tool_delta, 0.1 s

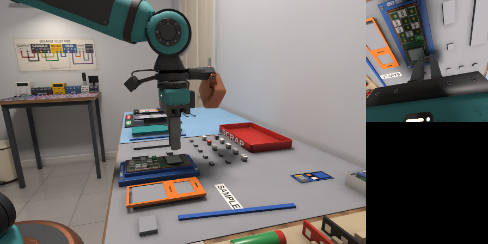R -22 157 455, 0 100 0, -23 0 97, 14. Camera 211, -1 24 97, 100 2 0

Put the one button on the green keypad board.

R548494502500501500498
